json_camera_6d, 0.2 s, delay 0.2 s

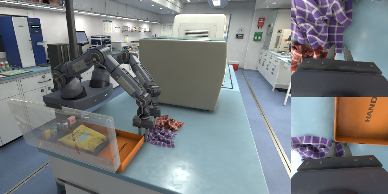R -12 225 1018, -1 94 35, -98 -9 20, 24. L 34 182 1137, -6 97 23, -98 -11 19, 27. Base. Camera 579, 2 -94 -34
{"right": {"position": [-0.012, 0.225, 1.018], "rotation": [-0.218, 0.337, -0.916, -0.976, -0.089, 0.199], "gripper": 0.024}, "left": {"position": [0.034, 0.182, 1.137], "rotation": [-0.213, 0.217, -0.953, -0.975, -0.108, 0.194], "gripper": 0.027}, "base": [0.000, 0.000, 0.000]}

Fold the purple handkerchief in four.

{"right": {"position": [-0.011, 0.229, 1.018], "rotation": [-0.218, 0.337, -0.916, -0.976, -0.089, 0.199], "gripper": 0.024}, "left": {"position": [0.034, 0.185, 1.139], "rotation": [-0.205, 0.219, -0.954, -0.977, -0.106, 0.185], "gripper": 0.027}, "base": [0.000, 0.000, 0.000]}
